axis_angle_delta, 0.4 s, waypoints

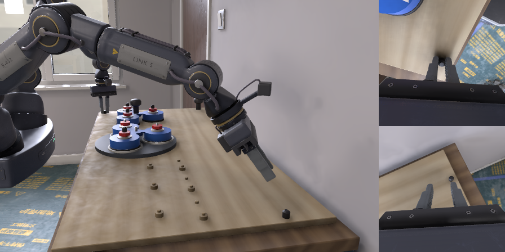R 715 -516 103, 56 -20 -81, -33 -94 0, 35. L 330 433 30, 0 0 -100, -96 -27 0, 14. Base. Camera 448 -1061 358, 18 95 -27, 98 -19 0

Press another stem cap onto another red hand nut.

right position: 2.7 -3.8 -2.5; rotation: -0.31 -0.95 0.01 3.5
left position: 0.0 0.0 0.0; rotation: -0.10 0.01 0.99 0.1; gripper: 0.0
base: 0.0 0.0 0.0
